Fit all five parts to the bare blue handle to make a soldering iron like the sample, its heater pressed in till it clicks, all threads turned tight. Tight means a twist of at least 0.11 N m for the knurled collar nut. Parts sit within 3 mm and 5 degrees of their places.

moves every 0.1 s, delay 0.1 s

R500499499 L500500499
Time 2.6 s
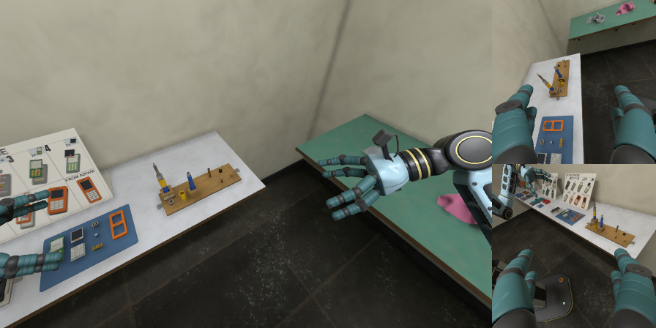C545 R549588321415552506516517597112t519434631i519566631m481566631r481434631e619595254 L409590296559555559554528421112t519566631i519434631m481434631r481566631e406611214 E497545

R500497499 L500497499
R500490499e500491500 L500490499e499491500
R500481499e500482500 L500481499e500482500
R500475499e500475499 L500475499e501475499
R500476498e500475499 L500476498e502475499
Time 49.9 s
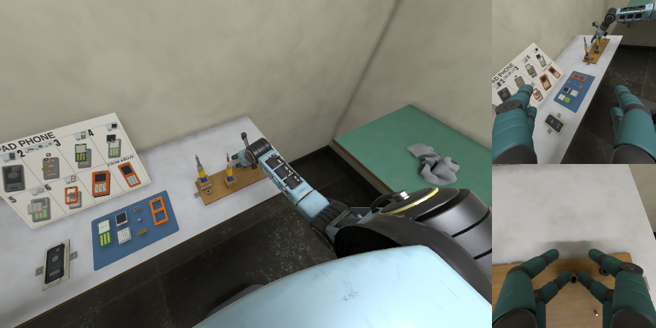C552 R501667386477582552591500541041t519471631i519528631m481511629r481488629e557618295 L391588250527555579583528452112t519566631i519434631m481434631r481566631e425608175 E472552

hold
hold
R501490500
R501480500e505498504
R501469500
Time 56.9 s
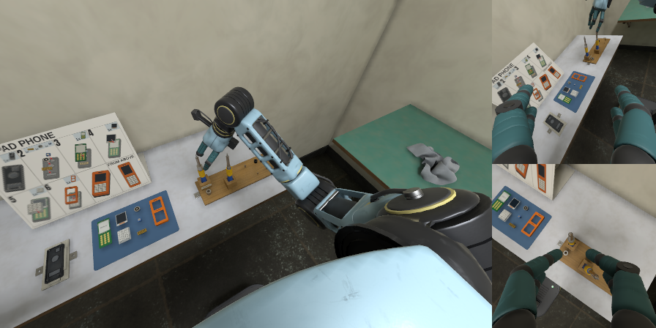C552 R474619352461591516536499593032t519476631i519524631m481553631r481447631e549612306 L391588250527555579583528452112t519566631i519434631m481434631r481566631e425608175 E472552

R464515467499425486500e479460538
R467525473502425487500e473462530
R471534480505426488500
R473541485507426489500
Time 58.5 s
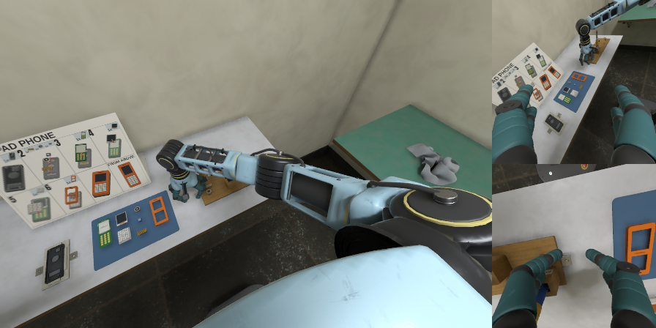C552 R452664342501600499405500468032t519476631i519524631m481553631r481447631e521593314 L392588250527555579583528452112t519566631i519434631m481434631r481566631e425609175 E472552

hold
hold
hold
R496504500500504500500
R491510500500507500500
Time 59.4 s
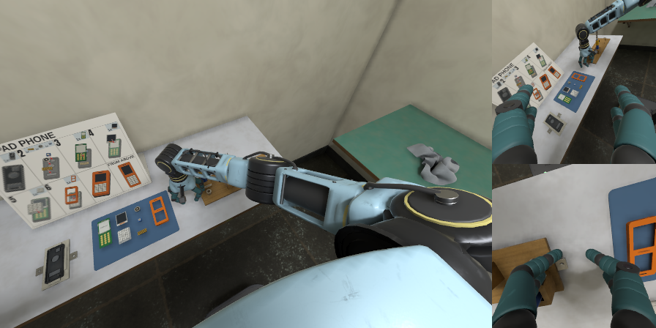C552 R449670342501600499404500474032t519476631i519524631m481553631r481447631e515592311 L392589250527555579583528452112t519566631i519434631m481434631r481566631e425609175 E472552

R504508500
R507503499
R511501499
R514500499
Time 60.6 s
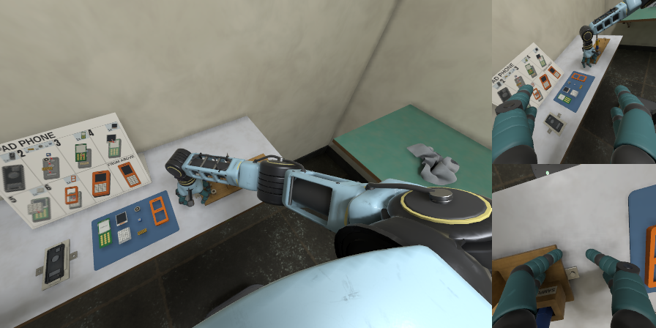C552 R455673342501600500403500474032t519476631i519524631m481553631r481447631e522597313 L392588250527555579583528452112t519566631i519434631m481434631r481566631e425609175 E472552

R500492500i500499500m500488500r500511500
R499484500
R501478498m500488500r500511500
R506478495500501500500m500488500r500511500
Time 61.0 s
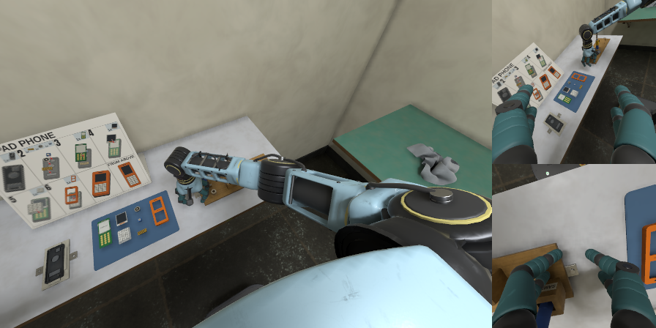C552 R455671342500600500403500474031t519476631i519524631m481544631r481456631e523596313 L392588250527555579583528452112t519566631i519434631m481434631r481566631e425609175 E472552

R517481490500503500500m500488500r500511500
R527485486500504500500m500488500r500511500
R534489488500506500500m500488500r500512500
R537492494500508500500t500503499i500496499m500497499r500503499
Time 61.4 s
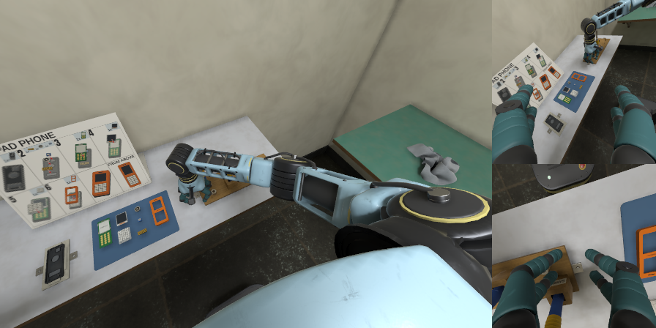C552 R459665339500600500403500477031t519476631i519523631m481530631r481468631e530598316 L392589250527555579583528452112t519566631i519434631m481434631r481566631e425609175 E472552

R535496505500510500500t500509497i500487496m500490497r500510497
R530499514499510500500t500501499i500498499m500497499r500503499
R521502519499508500500t500497501i500504501m500498501r500504501
R512503520499506500500
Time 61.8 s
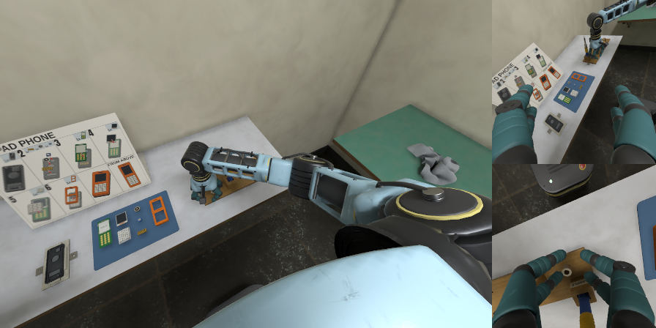C552 R468663340500600500401500486018t519482629i519516629m481523630r481475630e542601318 L391588250527555579583528452112t519566631i519434631m481434631r481566631e425609175 E472552

R505503514m500500501r500501501
R502501508
hold
hold
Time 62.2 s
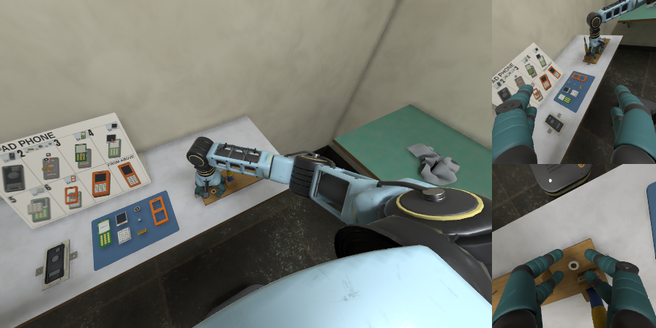C552 R471665345500600499400500491030t519477631i519523631m481524631r481476631e543600318 L391588250527555579583528452112t519566631i519434631m481434631r481566631e425608175 E472552

hold
R502509499
R502519499
R502525498
R502524499501500500500
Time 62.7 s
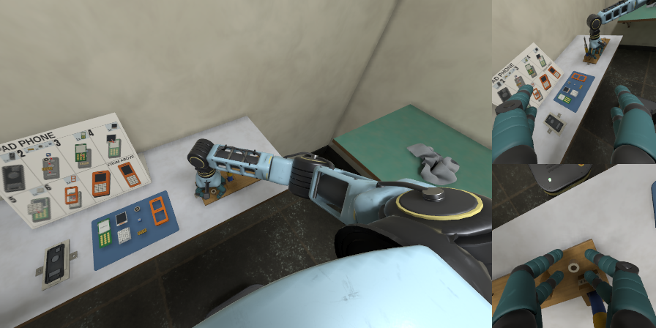C552 R471668345500600499400500491030t519477631i519523631m481524631r481476631e542601318 L391588250527555579583528452112t519566631i519434631m481434631r481566631e425608175 E472552

R502517499
hold
hold
hold
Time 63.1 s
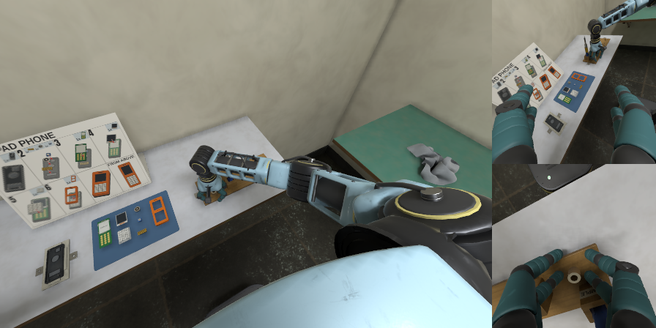C552 R471673345500600500400500491030t519477631i519523631m481524631r481476631e541602316 L392588250527555579583528452112t519566631i519434631m481434631r481566631e425608175 E472552

R501500500
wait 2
Rm500492500r500509500
Rm500485496r500515496
Rm500485495r500515495
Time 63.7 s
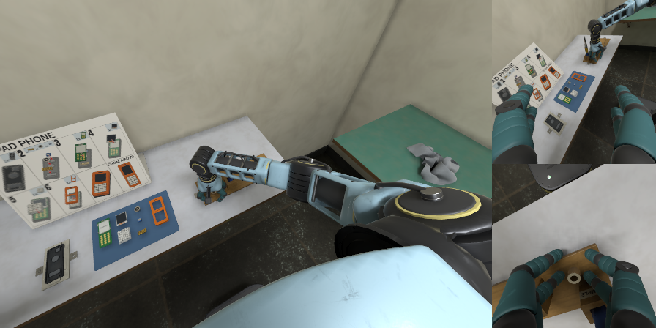C552 R471673345500600500400500491030t519477631i519523631m481522631r481478631e541602316 L392588250527555579583528452112t519566631i519434631m481434631r481566631e425608175 E472552

Rm500485494r500515494
Rm500486494r500514494
Rm500486494r500514494
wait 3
R501489498
R502478496
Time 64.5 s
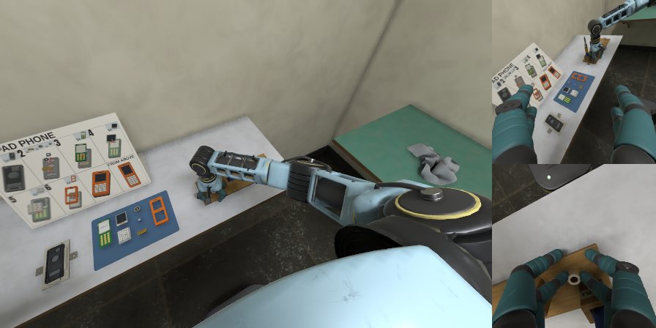C552 R471673345500600500400500491030t519477631i519523631m481515629r481485630e541602316 L392588250527555579583528452112t519566631i519434631m481434631r481566631e425608175 E472552

R502463494
R502451492500499500500
R503443492500498500500
R504438492499494500500
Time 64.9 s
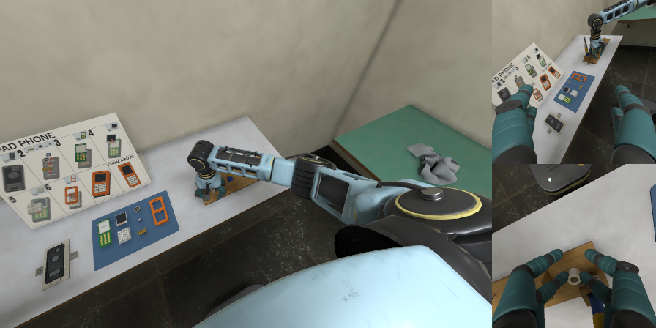C552 R472664343500600500400500491030t519477631i519523631m481515629r481485630e544601318 L392588250527555579583528452112t519566631i519434631m481434631r481566631e425609175 E472552

R508437495499484499500
R512438499499471499500e511476519
R517441506500455499500
R521444512500442499500
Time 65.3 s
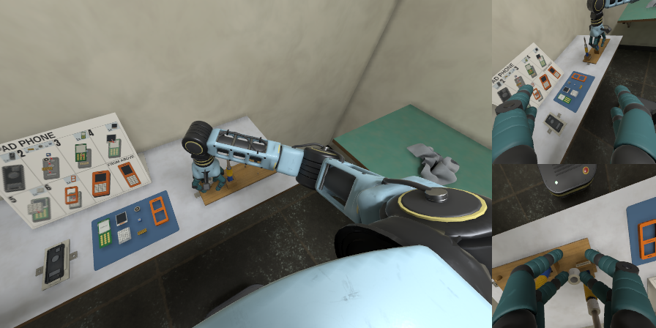C552 R473645342499600500403499477030t519477631i519523631m481515629r481485630e548596323 L391589250527555579583528452112t519566631i519434631m481434631r481566631e425609175 E472552

R523447518500433499500
R523450521500429500500
R524460525500429500500
R524471529500431500500
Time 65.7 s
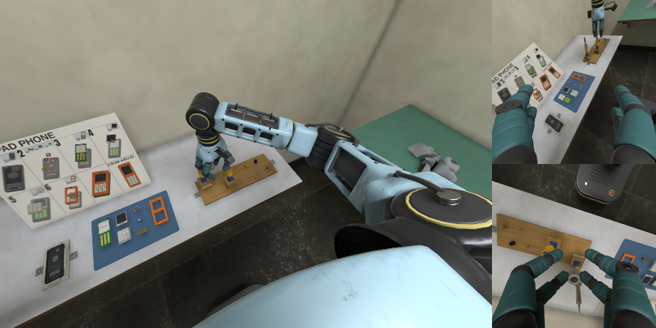C552 R479628346500600501438500421030t519477631i519523631m481515629r481485630e553586329 L391588250527555579583528452112t519566631i519434631m481434631r481566631e425609175 E472552

R526486534500432500500
R526496537500434500500
R524502533500443500500
R518503527500455500500
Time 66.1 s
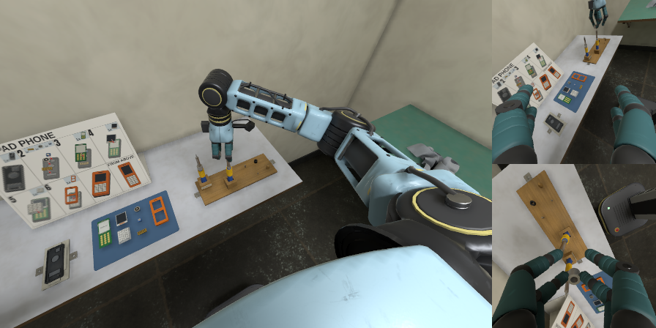C552 R487621357499600500509500400030t519477631i519523631m481515629r481485630e559579332 L391588250527555579583528452112t519566631i519434631m481434631r481566631e425609175 E472552

R512503516501472500500
R506501508501485500500
R503500502
hold
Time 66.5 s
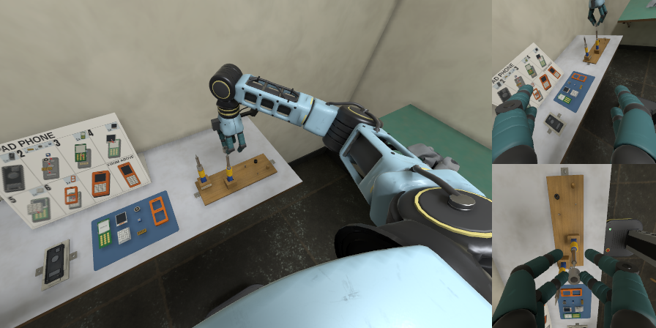C552 R491622363499600499547500412030t519477631i519523631m481515629r481485630e561577332 L391588250527555579583528452112t519566631i519434631m481434631r481566631e425608175 E472552

hold
hold
R502508500498500504500
R503516500496500508500
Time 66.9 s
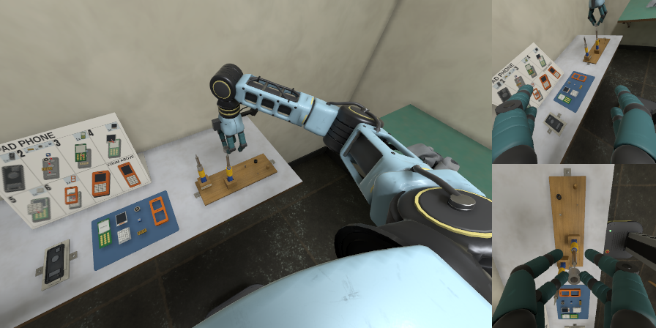C552 R491622364499600500548500412030t519477631i519523631m481515629r481485630e561577332 L391588250527555579583528452112t519566631i519434631m481434631r481566631e425609175 E472552

R504520500495500510500
R504518500496500509500
R503514500497500506500
R502510500
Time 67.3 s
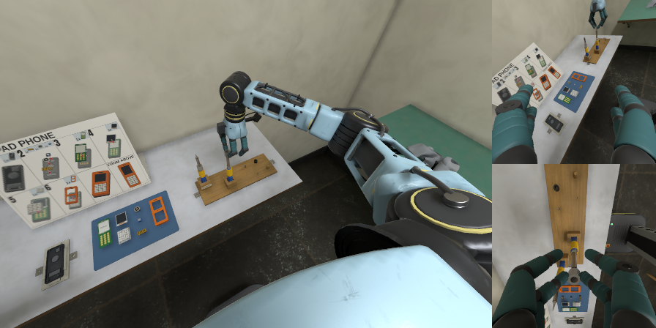C552 R492628364490599495548500413030t519477631i519523631m481515629r481485630e564580331 L391588250527555579583528452112t519566631i519434631m481434631r481566631e425608175 E472552

R500508499
R499507498
R498506498
R499506498
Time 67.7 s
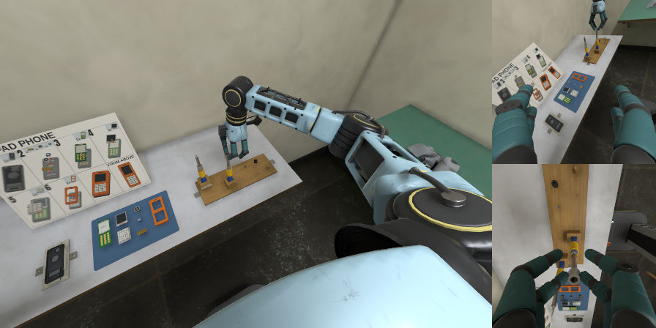C552 R492631364489599493549500413030t519477631i519523631m481515629r481485630e565581330 L391588250527555579583528452112t519566631i519434631m481434631r481566631e425608175 E472552

R499505498
R500506499
R501506499
R501505499
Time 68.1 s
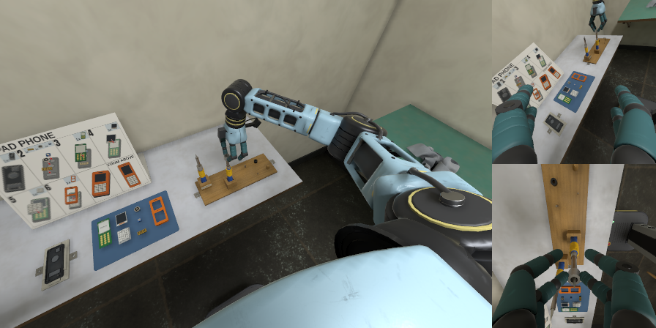C552 R491633363489599493548500413030t519477631i519523631m481515629r481485630e564582330 L391588250527555579583528452112t519566631i519434631m481434631r481566631e425608175 E472552

R501503499
hold
hold
hold
R501502500502500497500
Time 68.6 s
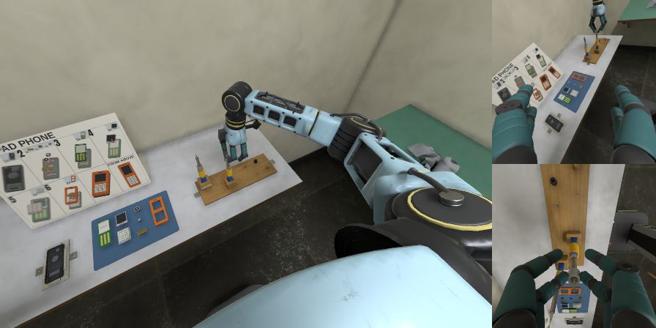C552 R491634363489599494548500413030t519477631i519523631m481515629r481485630e564582330 L391588250527555579583528452112t519566631i519434631m481434631r481566631e425608175 E472552

R501504500504500493500
R501507500505500491500
R501511499505500492500
R501513500504497494500
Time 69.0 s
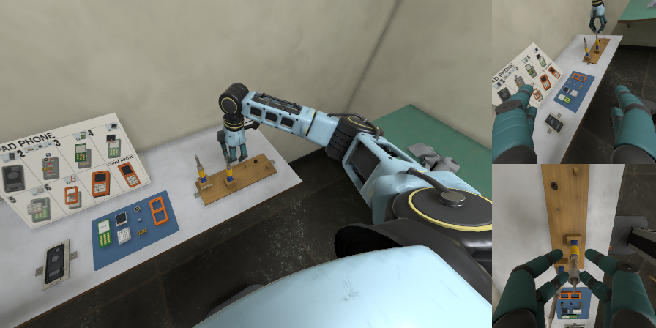C552 R491635364494600496548500413030t519477631i519523631m481515629r481485630e562582330 L391588250527555579583528452112t519566631i519434631m481434631r481566631e425608175 E472552

R501515500502494497500
R500513500501491499500
R500511501500490500500
R500508501500490500500
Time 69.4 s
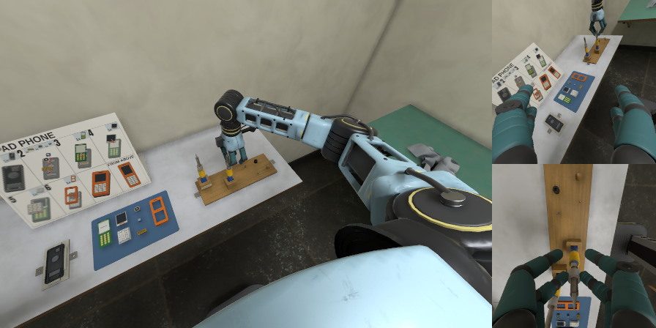C552 R491640364499600499553500415030t519477631i519523631m481515629r481485630e560583330 L391588250527555579583528452112t519566631i519434631m481434631r481566631e425608175 E472552

R500506501500490500500
R500504501501489500500
R500503501501490500500
R500502500500493500500
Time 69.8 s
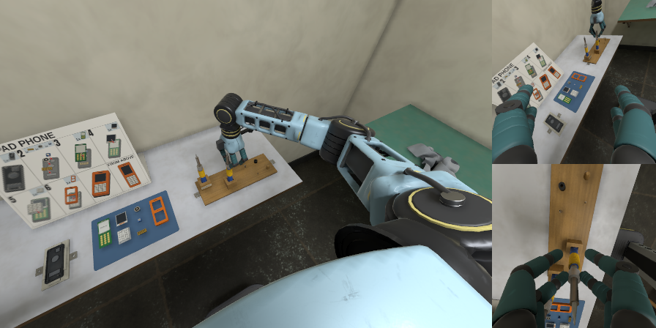C552 R491642364499600499562500422030t519477631i519523631m481515629r481485630e560584330 L391588250527555579583528452112t519566631i519434631m481434631r481566631e425608175 E472552

R501501500500496501500
hold
R501500499
hold
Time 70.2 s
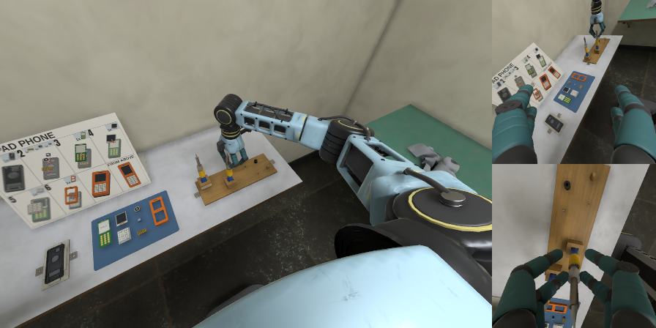C552 R491643365499600499567500426030t519477631i519523631m481515629r481485630e560584330 L391588250527555579583528452112t519566631i519434631m481434631r481566631e425608175 E472552

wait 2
R501501500
R501503500
hold
R501503499500502500500
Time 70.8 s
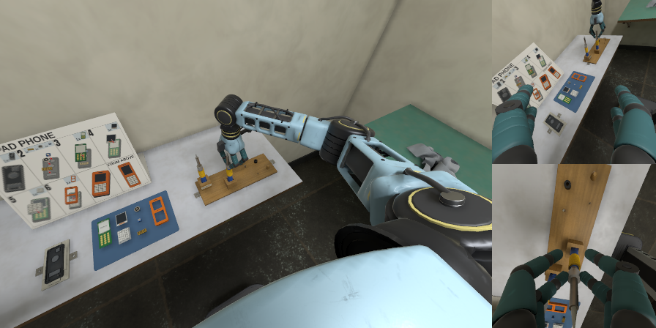C552 R491643365499600499567500426030t519477631i519523631m481515629r481485630e560584330 L391588250527555579583528452112t519566631i519434631m481434631r481566631e425608175 E472552

R502502497500514499500
R503501494501529498500
R504501491501548498500
R504501489500563499500
